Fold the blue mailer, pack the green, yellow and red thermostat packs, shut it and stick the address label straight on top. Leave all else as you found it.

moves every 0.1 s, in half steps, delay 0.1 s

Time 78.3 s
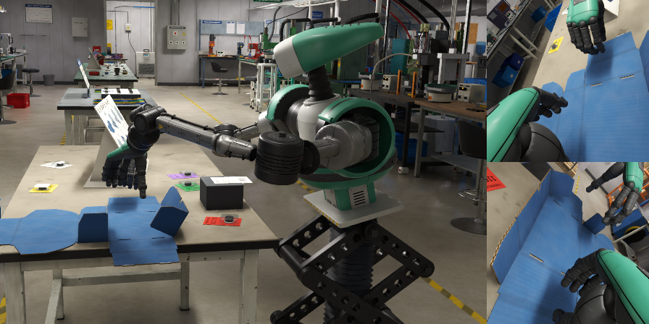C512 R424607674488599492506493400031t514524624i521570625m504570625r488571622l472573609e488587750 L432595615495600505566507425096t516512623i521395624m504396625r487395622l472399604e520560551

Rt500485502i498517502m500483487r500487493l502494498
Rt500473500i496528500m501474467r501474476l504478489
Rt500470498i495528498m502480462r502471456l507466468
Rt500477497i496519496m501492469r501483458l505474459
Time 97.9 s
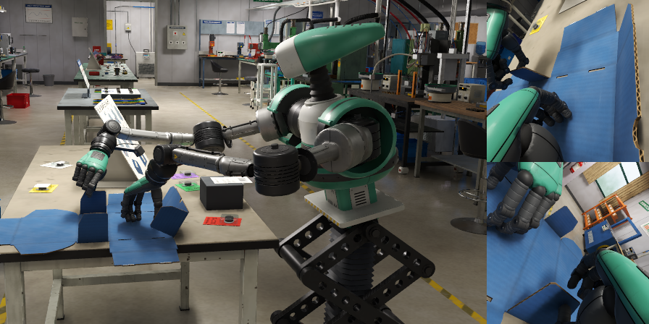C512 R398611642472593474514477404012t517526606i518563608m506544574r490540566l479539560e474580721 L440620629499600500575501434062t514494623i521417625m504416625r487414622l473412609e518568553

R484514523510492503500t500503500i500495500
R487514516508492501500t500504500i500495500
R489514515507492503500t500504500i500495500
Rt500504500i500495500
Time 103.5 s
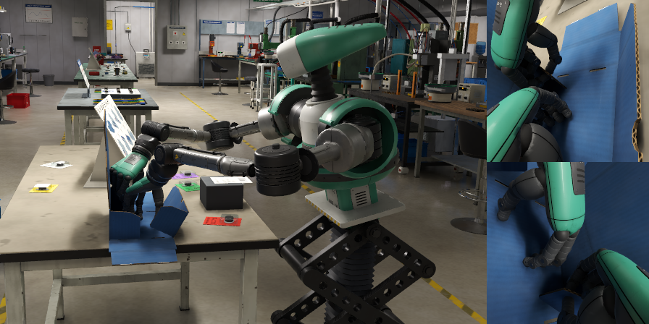C512 R422614647477597502462493408000t517537605i520551608m507545561r490543556l478542551e480582741 L440620629499600500574501433062t513494623i521417625m504415625r487414622l473412609e518568554

hold
R491536501 L493494493499500496500
L492478486498504494500
R492538503 L488458479503514500500t501500501i500499500
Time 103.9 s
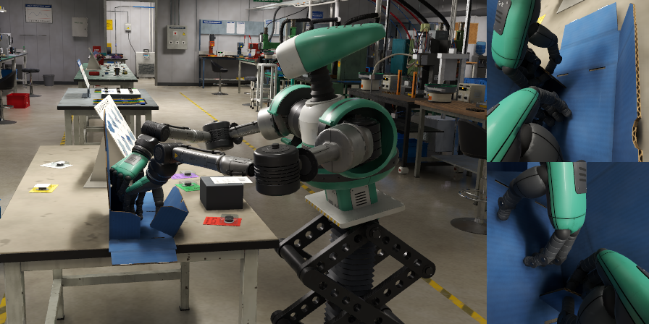C512 R422614647477597501462492408000t517537605i520551608m507545560r490543556l478542550e480582741 L441618629501600500574499433062t515492624i521415625m504415625r487414622l473412609e518568554

R495536503 L493454473506524505500
L494460470512530511500m500499500
L494480470518532512500
L495494472521530512500
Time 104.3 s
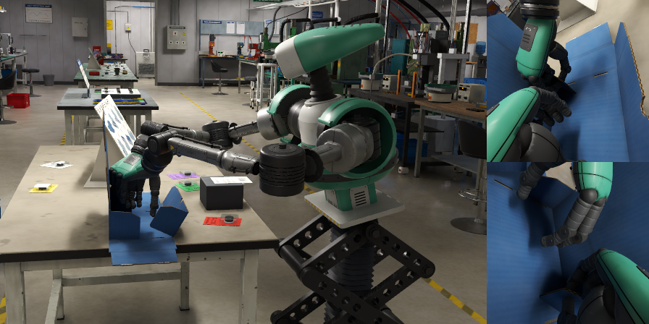C512 R422614647478597502462493408000t517537605i520551608m507546560r490543556l478542550e480582741 L440610623496600506561507421062t515492625i521415625m504415626r487414622l473412609e521567551

L496498473521530512500
L497500475522530511500
L496502476523528508500
L496504476525528507500
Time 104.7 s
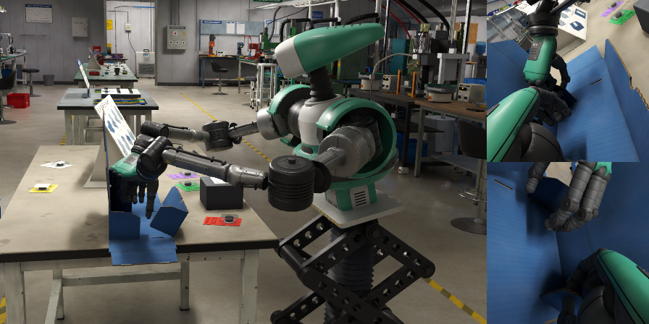C512 R422614647478597502462493408000t517537605i520551608m507546560r490543556l478542550e480582741 L440608619490597524541526413063t515492625i521415625m504414626r487414622l473412609e526573548

L496506476525528507500
L495508479525526507500
L496508483521520505500
L495506489511512502500e495506506
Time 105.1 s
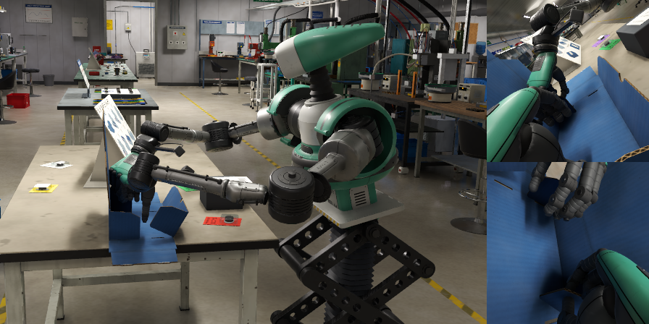C512 R422614647478597502462493408000t517537605i520551608m507546560r490543556l478542550e480582741 L440607615490590542523543413063t515492625i521415625m504414626r487414622l473412609e526580550

Le497496502
hold
hold
hold
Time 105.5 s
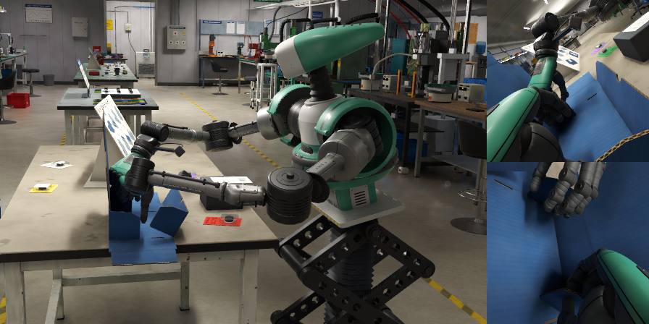C512 R422614647478597502462493408000t517537605i520551608m507546560r490543556l478542550e480582741 L440607614491589545519546413063t515492625i521415625m504414626r487414622l473412609e525580551

hold
L494508499
L492510499
L490510500
L490508500
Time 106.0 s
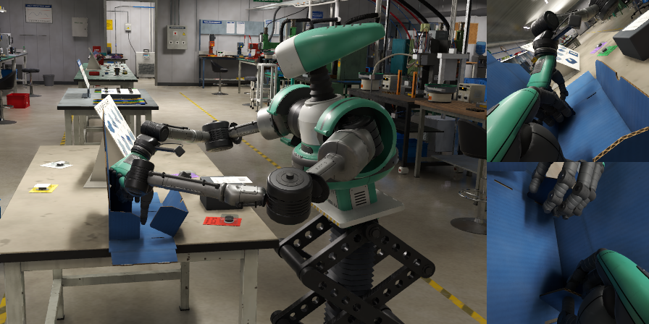C512 R422614647478597502462493408000t517537605i520551608m507546560r490543556l478542550e480582741 L440608614491589545520546413063t515492625i521415625m504414626r487414622l473412609e525581551

hold
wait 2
Lt508496501i500494500m500499500
Lt536476497i502478496m500488500r500493500l499500500
Lt553452483i504461487m500467498r498475497l497493497
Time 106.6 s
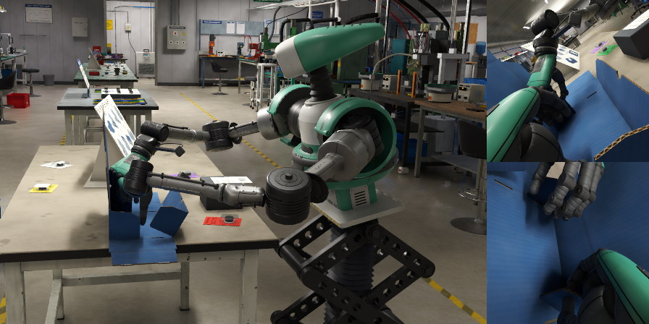C512 R422614647478597502462493408000t517537605i520551608m507546560r490543556l478542550e480582741 L439608614491589545519546413063t517491625i521413625m504414626r487414622l473412609e525581551

Lt545432464i505454477m501446486r496455487l492479489
Lt509428454i504469480m501452481r496453479l489467478
Lt487448464i502484487m501471483r497468480l490472478
Lt488475481m500489491l494482482
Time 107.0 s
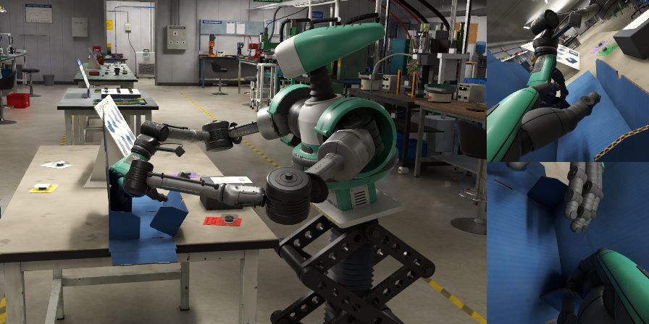C512 R422614647478597502462493408000t517537605i520551608m507546560r490543556l478542550e480582741 L439608614491589545519546413046t574424593i526364605m504362615r484370611l466394602e525581551

Lt494492494i500502502m500498498r499497496
Lt499499500i498522512m500513508r500503502l499497496
Lt501503503i497544511m500538513r502526514l501510507
Lt501504504i497548502m500550508r503548512l505531512
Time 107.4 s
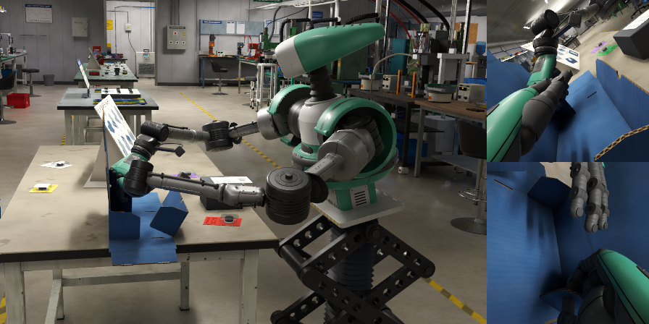C512 R422614647478597502462493408000t517537605i520551608m507546560r490543556l478542550e480582741 L439608614491589545519546413022t561398575i526367607m504355609r482358600l461379588e525581551

Lt502504503i499534493m500546496r503553503l507546505
Lt504504502m500526493r502538493l505538496
Li500506496
Lt502502501i500503498m500504498
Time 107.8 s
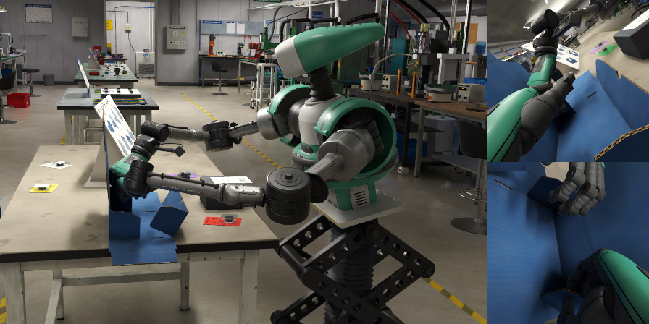C512 R422614647478597502462493408000t517537605i520551608m507546560r490543556l478542550e480582741 L439608614491589545519546413000t562403579i523417607m505411613r486415609l468424596e525581551

L496504498l501503498
L517504493502500499500m500502499l501502498
L545506483
L563514475502500499500
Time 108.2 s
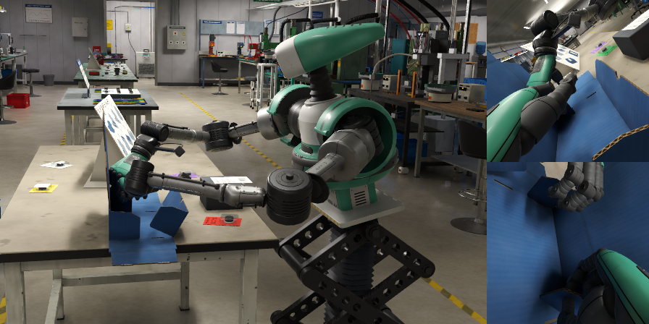C512 R422614647478597501462493408000t517537605i520551608m507546560r490543556l478542550e480582741 L441608614491589545519546413000t564404580i523419605m505415612r487421606l469431592e526581550

L565524474503500498500
L545536481502500496500
L521546488503500493500e520506491
L494542495501500492500
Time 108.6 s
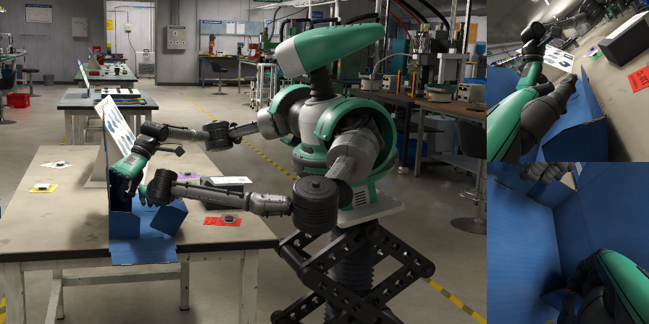C512 R422614647478597502462493408000t517537605i520551608m507546560r490543556l478542550e480582741 L454612609492588546520547414000t564405580i523419605m505416611r487421606l469432591e539583543

L475532496501500492500
L464522498503502490500
L462522498502500489500
L463524499502500489500
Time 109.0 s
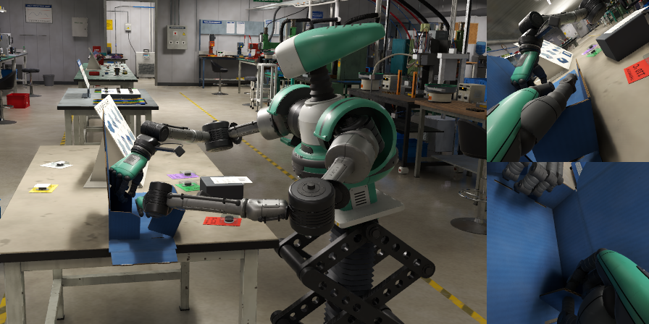C512 R422614647478597502462493408000t517537605i520551608m507546560r490543556l478542550e480582741 L451618608496588548522548415000t564404579i523420605m505416611r487421606l469432591e535584545

L466526500502500489500
L466526500500500490500
L468526496500500490500t501501501
L478526496501500492500
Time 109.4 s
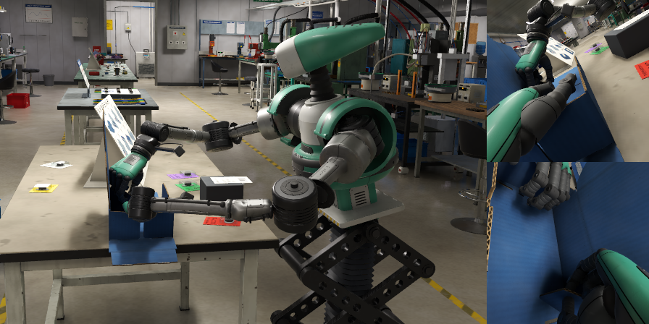C512 R422614647478597502462493408000t517537605i520551608m507546560r490543556l478542550e480582741 L445620608504587549526546415000t564404579i523420605m505416611r487421606l469432591e527585551

L489530498503500493500
L497534500501500494500
R496534501 L499538498t499500502
R496536501 L499538498502500496500
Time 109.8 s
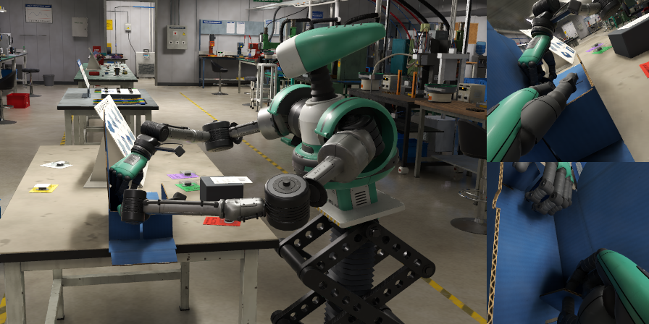C512 R422614647478597502462493408000t517537605i520551608m507546560r490543556l478542551e480582741 L443621608507586550528546416000t566405579i523420605m505416611r487421606l468432591e524585554

L498538501t498500502
Lt499501502
hold
Rt504518489i504483486 Lt499501502
Rt501509496i501492495m500500501 Lt498500502
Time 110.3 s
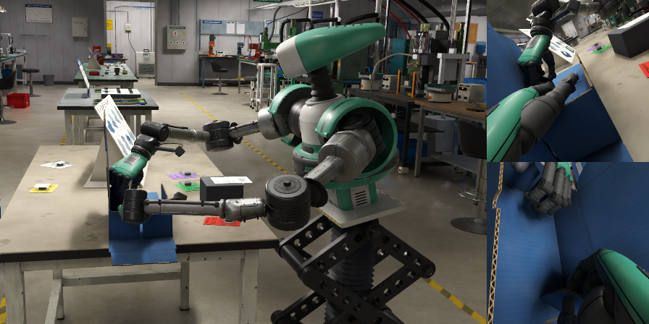C512 R422614647478598502462493408000t517537605i520551608m507546560r490543556l478542551e480582741 L444621608507587549528546416000t566405580i523420605m505416611r487421606l468432591e525585554

Rt500499500i500500501
Ri500501500m500500501
Rt500498500i499503501 Lt498501502
Rt500498500i499503500 Lt498500501
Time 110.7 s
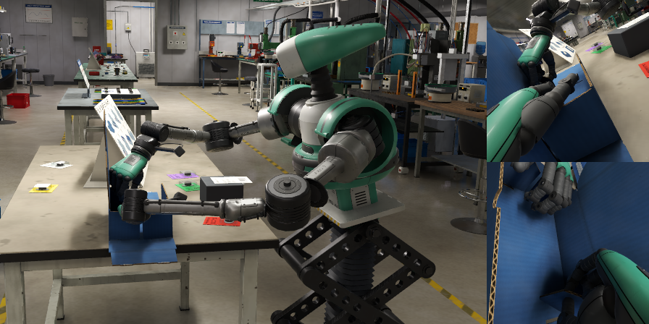C512 R422614647478598502462493408000t516535605i520551608m506546559r490543556l478542551e480582741 L444621608507587549528546416000t566405580i523420605m505416611r487421606l468432591e525585554

Rt500495501i499505500 L497538500
Rt500491501i498511500m500498508r500498504l500499502 Lt499501501
Rt501491502m500497511r500499504l501497507 Lt499501501
Rt501493501i499506500m500500514r500498507l500498506
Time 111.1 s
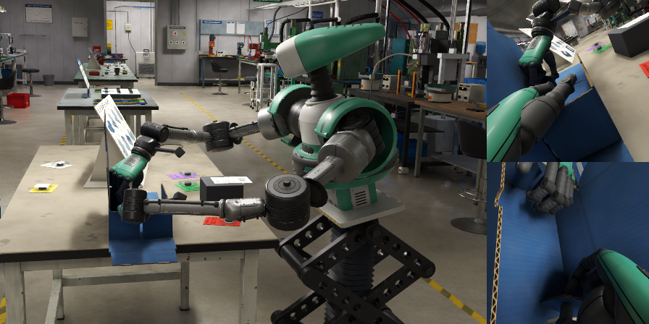C512 R422615647479598502462493408010t516528606i518559608m507545559r490542558l478541552e480582741 L443621608507587549528546416000t562403580i523420605m505416611r487421606l468432591e525585554

Rt502497501m500500515l500498509
Rm499501511r500500506l500500508 Lt503502501
Rt502501500m500500503r500500507l500501508
Rr500500507l500501506 Lt503503501
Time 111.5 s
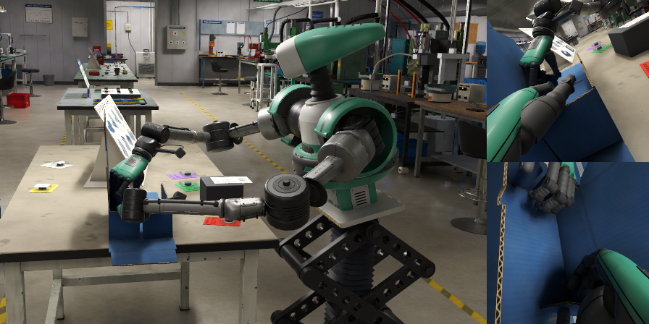C512 R422615647478597502462493408016t517523607i518563608m506544576r490541559l479537559e480583741 L443621608507587549528545415000t562404580i523420605m505416611r487421606l468432591e524585554

Rt501502500r500500508l500502506 Lt503502501
Rt500503500r500500509 Lt503503501
Rt500503499r500499509l499502505
R492518499503498493500t499495500i499506500r500499509
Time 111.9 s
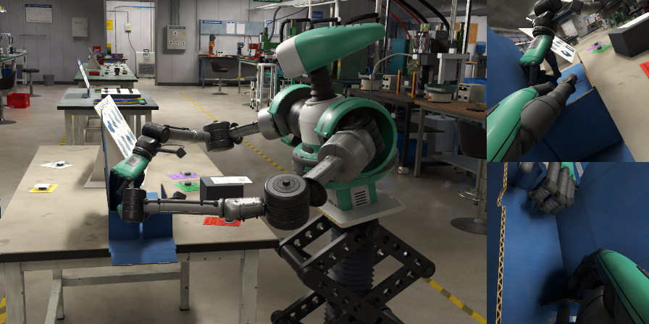C512 R422615647477597502462493408013t518526607i518563608m507544575r490542561l480538562e481583741 L443621608507587549528545415000t564404580i523420605m505416611r487421606l468432591e524585554

R492490499507498493500t497489501i499512500r500499510l498502503 Lt503502501
R494458499510496493500t497486503i498513499r500499510 Lt502501501
R504422499507490493500t499493501r500499508l499502501 Lt502501501
R519412509500486493500t500500499r500499500l499501499 Lt501501501
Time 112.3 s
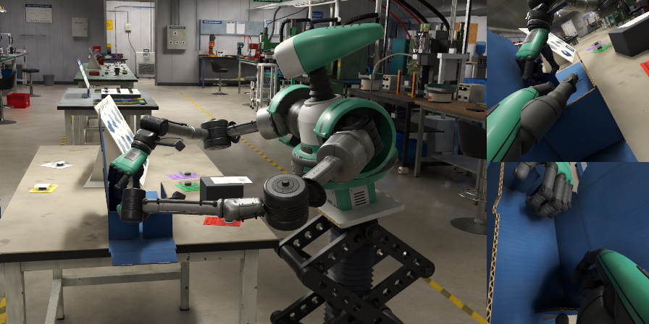C512 R422609648479598506463497407031t515514609i516575608m507544575r490540572l479539565e479580740 L443621608507587549528545415000t566405579i523420605m505416611r487421606l468432591e524585553

R535442536488484486500i500501500r500500495l500500498 Lt501501501
R545478564479482481500t500503498r500501493l500500496
R548496576474482477500l501499496
R554502570471482479500r500500498 Lt500501501
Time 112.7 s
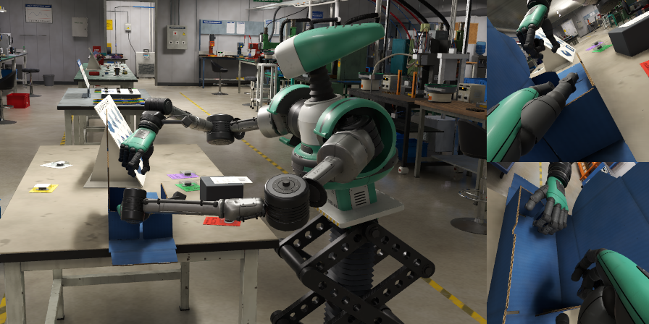C512 R431598657488599494474491404030t516516607i516577607m507544575r490540567l478540562e482577748 L443621608507587549528545415000t566405579i523420605m505416611r487421606l468432591e525585553

R563508556468480489500e576496588
R570514544466480497500l500500499
R567524533467482501500 Lt500501501
R552536522467484501500
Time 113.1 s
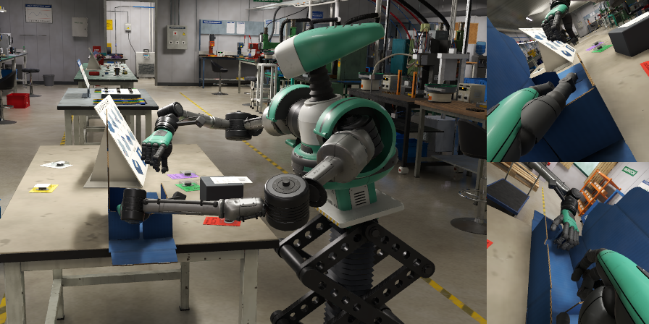C512 R446598667496595470486470406029t516517607i516577607m507544575r490540566l479539560e498577766 L443621608507587549528545415000t565404579i523420605m505416611r487421606l468432591e525585553

R522544507464486501500
R492544496467486501500 Lt501501501
R463536489476488500500
R442522484487488499500
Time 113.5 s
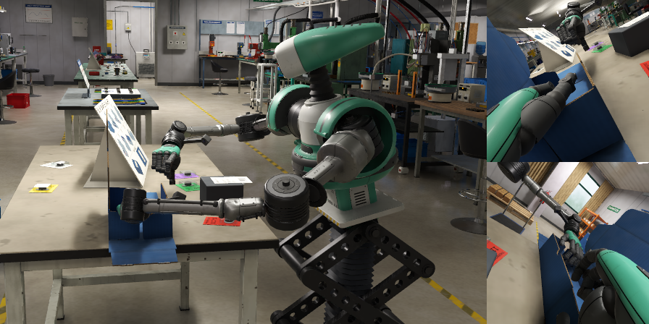C512 R450606668498585448497448415029t516517607i516577607m507544575r490540566l479539560e508578772 L443621608507587549528545415000t565404579i523420605m505416611r487421606l468432591e525585553

R432512477494488499500
R434508465499486498500 Lt500501501
R444506449502486499500
R460504433502486499500e442514431
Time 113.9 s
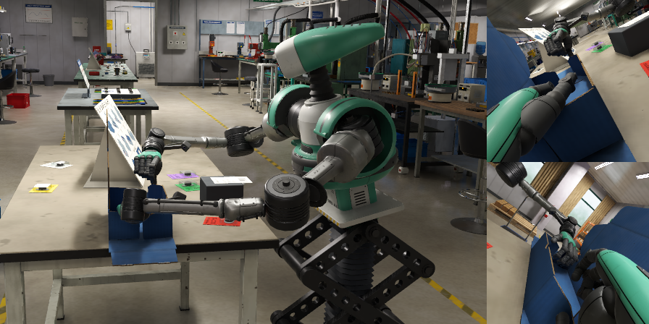C512 R438607663504583444504444417029t516517607i516577607m507544575r490540566l479539560e498589761 L443621608507587549528545415000t565404578i523420605m505416611r487421606l468432591e525585553

R482504425502486499500e455506439
R503504424500488500500
R519502430500488500500
R531504437500490500500 Lt501501501
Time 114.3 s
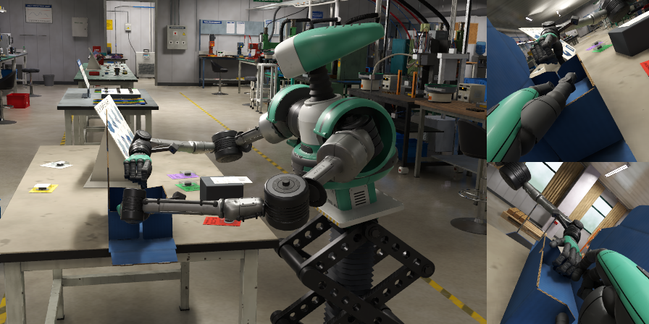C512 R436607648510583445512444418030t516516607i516577607m507544575r490540566l479539560e488591747 L443621608507587549528545415000t565404578i523420605m505416611r487421606l468432591e525585553

R538504454500492500500
R537504472500494500500
R515500487500496500500
R493488500504498499500
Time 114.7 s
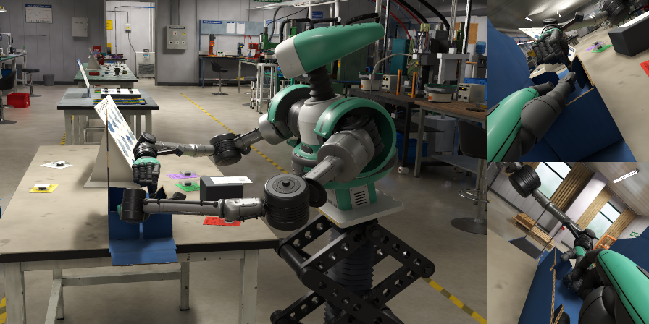C512 R444607640512583446517444419029t515517607i516577607m507544575r490540566l479539560e487593744 L443621608507587549528545415000t565404578i523420605m505416611r487421606l468432591e525585553

R480460514513498501500
R473440534520500503500e479448512
R465450559522506507500t501499500e491448529 Lt500501502
R456472580519510506500e505460538
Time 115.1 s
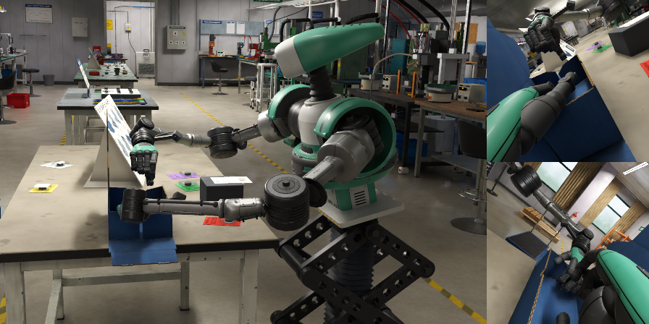C512 R440598646511588454519453414029t516517607i516577607m507544575r490540566l479539560e484588744 L443621608507587549528545415000t565403578i523420605m505416611r487421606l468432591e525585553

R447490591513514508500e515472543
R443500596510518508500e522478546
R448508597513520508500e528482547 Lt500502502
R456516597514520510500e532480549
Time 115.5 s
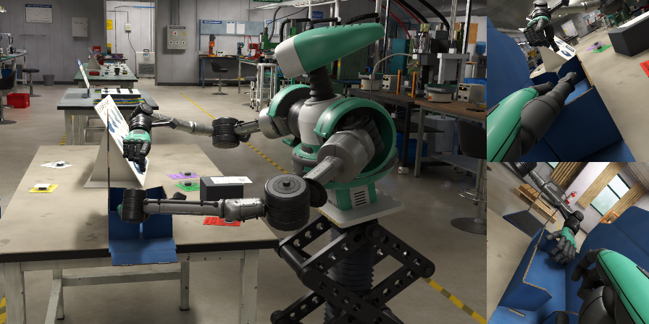C512 R430596665500593462511462408030t516516607i516577607m507544575r490540566l479539560e487581753 L443621608507587549528545415000t566404578i523420605m505416611r487421606l468432591e525585553

R461526598517520510500
R467542592516520509500 Lt500501501
R472560578509516509500
R478574559499508506500
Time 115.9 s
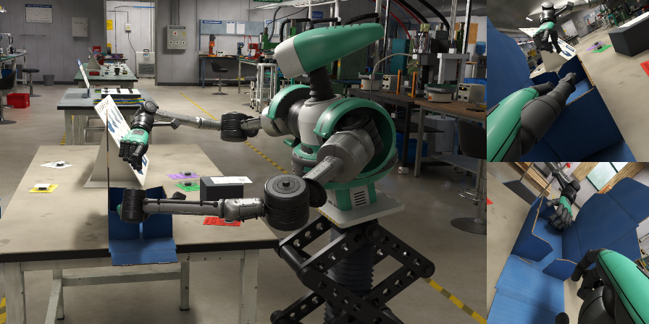C512 R423602686489596473500472404030t516516607i516577607m507544575r490540566l479539560e494577763 L443621608507587549528545415000t564404579i523420605m505416611r487421606l468432591e525585553

R485572535487504502500
R493558515481502501500
R497532502
R496512498497500500500
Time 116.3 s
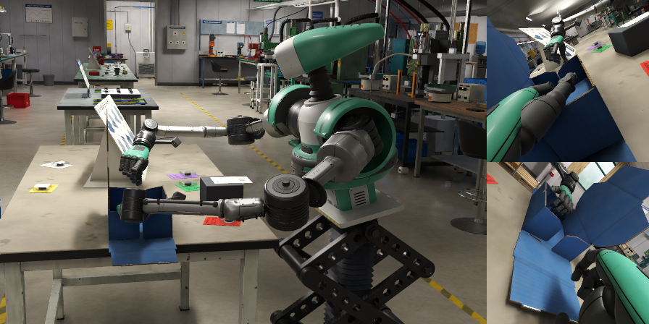C512 R421615693486592464498464407030t516516607i516577607m507544575r490540566l479539560e500580766 L443621608507587549528545415000t564404578i523420605m505416611r487421606l468432591e525585553

R495504496499500498500 Lt501502501
hold
Lt502502502
Lt501501502
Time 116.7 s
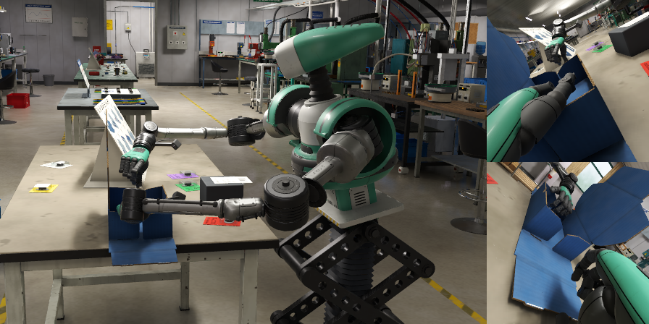C512 R421615693486592463497463407030t516516607i516577607m507544575r490540566l479539560e500581766 L443621608507587549528545415000t563403578i523420605m505416611r487421606l468432591e524585553

Lt501501502
R497500495 Lt501501501
hold
hold
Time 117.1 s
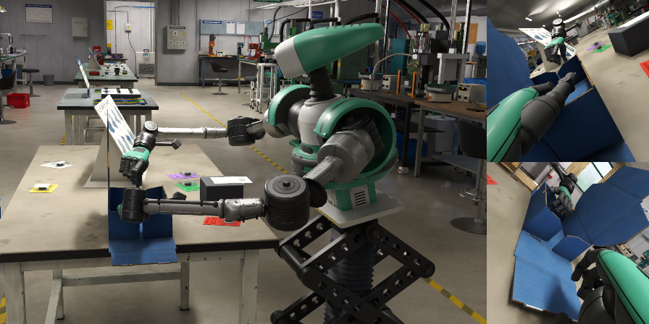C512 R421615692486592463498463407030t516516607i516577607m507544575r490540566l479539560e500581766 L443621608507587549528545415000t565404578i523420605m505416611r487421606l468432591e525585553

hold
R494516499496500501500
R493528497490500500500
R495534489483500500500e505516497
R498526480480500499500 Lt500501502
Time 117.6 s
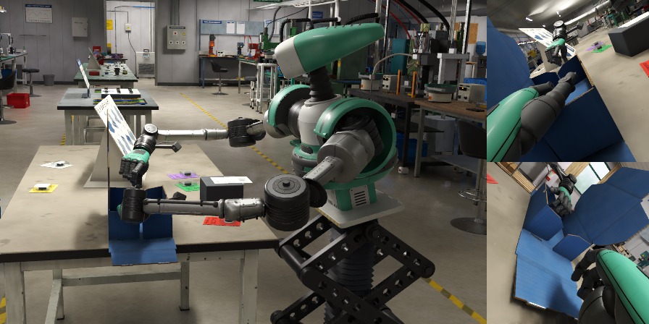C512 R421617692486591460498459409030t516516607i516577607m507544575r490540566l479539560e500583766 L443621608507587549528545415000t566404578i523420605m505416611r487421606l468432591e525585553

R499510471486500500500
R500494466 Lt499501502
R500474458t500501500 Lt500502502
R502460450 Lt499501501
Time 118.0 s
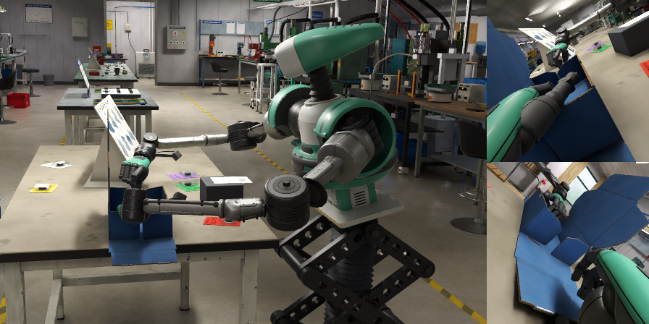C512 R421619688485586452498451413031t516515607i516577607m507544575r490540566l479539560e501585765 L443621608507587549528545415000t566404579i523420605m505416611r487421606l468432591e525585553

R502450457 Lt499501501
R506446457499500498500
R506444457
R505444455t500501499
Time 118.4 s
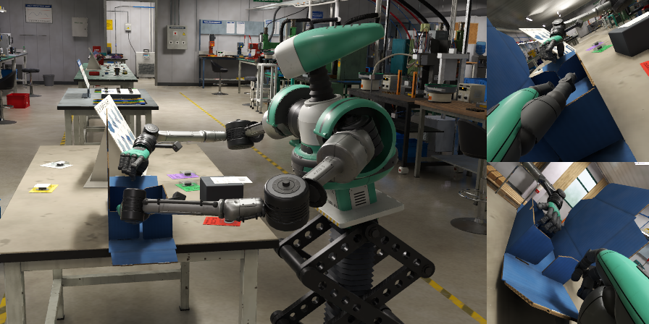C512 R423609679486586451498450413030t516516607i516577607m507544575r490540566l479539560e498583764 L443621608507587549528545415000t564404578i523420605m505416611r487421606l468432591e525585553

R506446449
R507450444e478486486
R507458444e478486486
R504470451 Lt501501501
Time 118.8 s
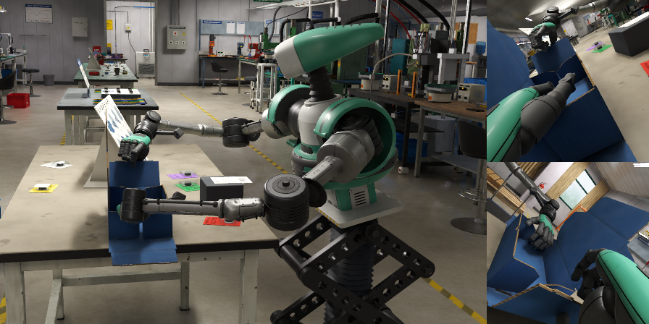C512 R425597669486586451498450413029t516517607i516577607m507544575r490540566l479539560e495581762 L443621608507587549528545415000t564404578i523420605m505416611r487421606l468432591e525585553

R503486469
Lt502502501
hold
Lt502502502
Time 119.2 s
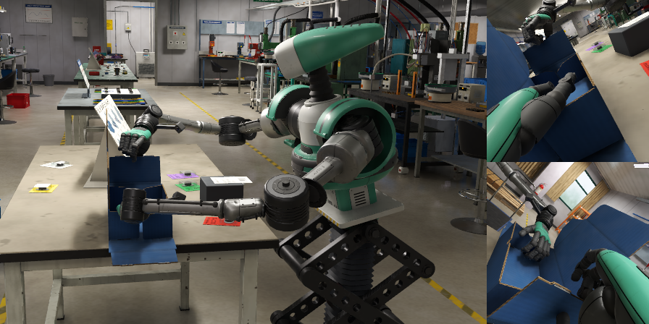C512 R426592662486586451498450413029t516517606i516577607m507544575r490540566l479539560e492580760 L443621608507587549528545415000t564403578i523420605m505416611r487421606l468432591e525585553

hold
hold
R488520521503498498500t500499500
R483534549507498495500
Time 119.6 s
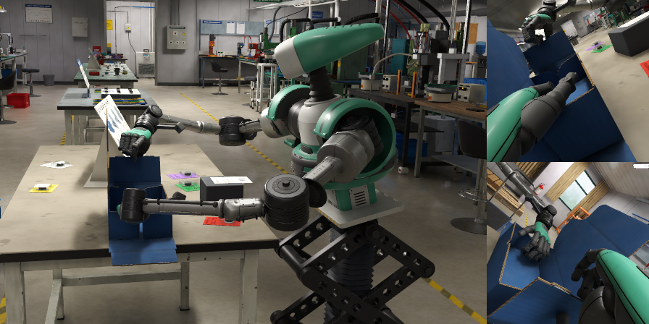C512 R427592663486586451498450413029t516517606i516577607m507544575r490540566l479539560e492580760 L443621608507587549528545415000t566404579i523420605m505416611r487421606l468432591e525585553

R477534575511496492500
R476520588516494491500
R477510597522492489500 Lt500501501
R481504599528490490500e493470505
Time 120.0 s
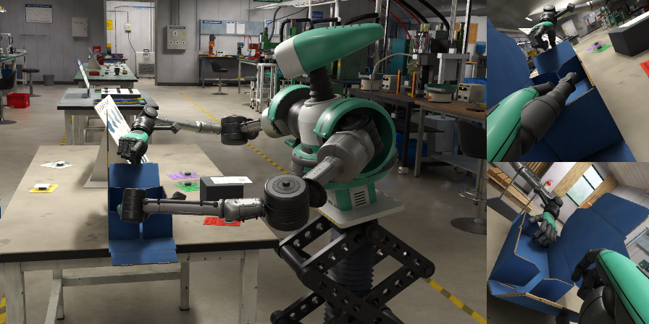C512 R423598677491590457499457410030t516516607i516577607m507544575r490540566l479539560e494579762 L443621608507587549528545415000t566404579i523420605m505416611r487421606l468432591e525585553

R485500596532488490500e487466499
R487498592533488491500
R489498578531490493500
R493498559528490495500
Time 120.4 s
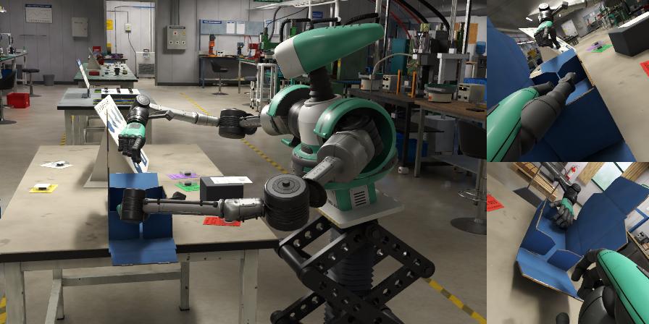C512 R421598699499597476504476403030t516516607i516577607m507544575r490540566l479539560e492573762 L443621608507587549528545415000t565404578i523420605m505416611r487421606l468432591e525585553

R493500532
R494502509
hold
R495504496502500499500
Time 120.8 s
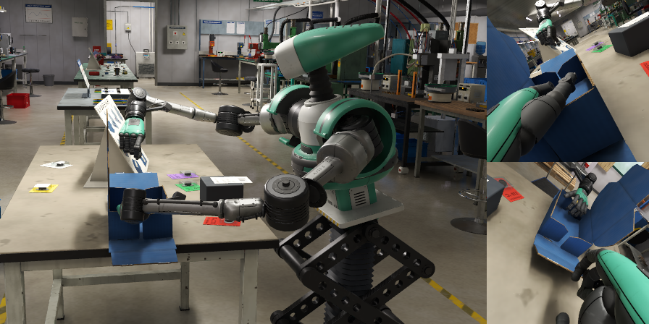C512 R421597708502599487508487401030t516516607i516577607m507544575r490540566l479539560e490571761 L443621608507587549528545415000t565404578i523420605m505416611r487421606l468432591e525585553

hold
Rt501498504i500503506m499499504r500500501 Lt501501502
R496502498t503491512i500512514m499501520r500498512l501499504
Rt500482516i502522516m498522541r498512541l501500525
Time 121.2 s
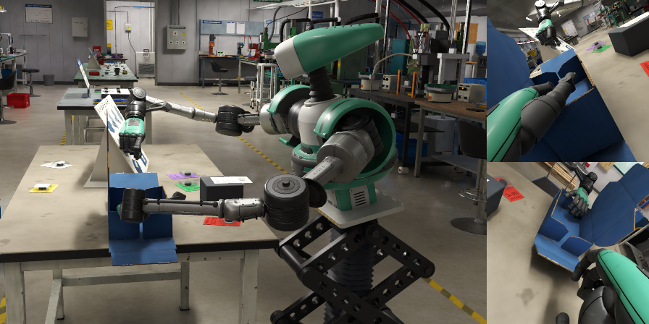C512 R421597708502599488508488401030t516516607i516578609m506544576r490540566l479539560e490571761 L443621608507587549528545415000t566404578i523420605m505416611r487421606l468432591e525585553

Rt496477512i504523510m498555544r496539553l497523546 Lt499501502
Rt498481505i505514503m499553529r497565540l492558539
Rm500536508r500548517l493559518
Rt501496499i502501500m500518500r501526500l495542497
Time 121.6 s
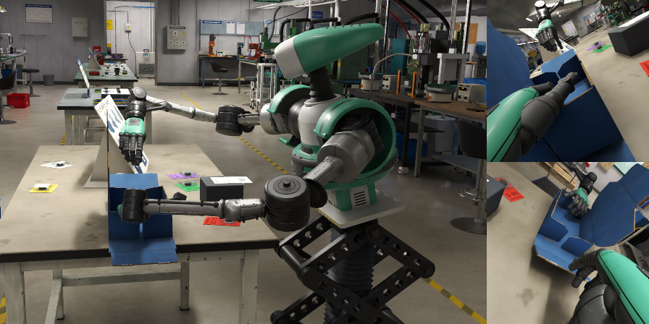C512 R421597708502599488508488401090t515492624i519605624m504589626r487575622l476561607e490571761 L443621608507587549528546415000t566404579i523420605m505416611r487421606l468432591e525585553

Rm500509499r501512498l500515495
Rl500507496
R495508496t499506501i500497501m500497500r500499499l501497501
R495524493497500500500t499512501i500491501m500491500r500490499l500493503 Lt500502501
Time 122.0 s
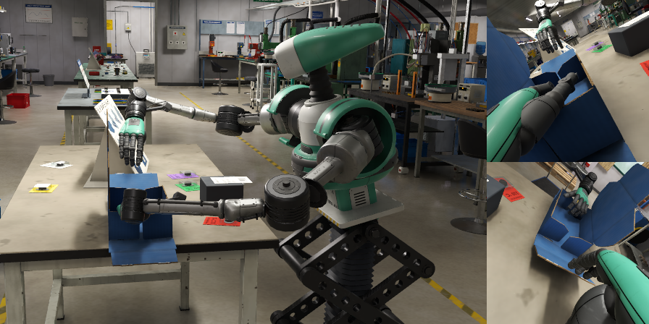C512 R421597708502599488508488401096t516488623i521605624m504606625r488605622l472602603e490571761 L443621608507587549528545415000t566404579i523420605m505416611r487421606l468432591e525585553

R496544491494498499500t500515501i500488501m500488500r500490499
R497558485489498498500t500512500i500489500m500489500r500489500l500495503 Lt499501500
R498562477482498498500t500511500i500490500m500488500r500487500l501492503
R503546469473498497500t500506500i500490500m500489500r500494500l501490503 Lt500501500
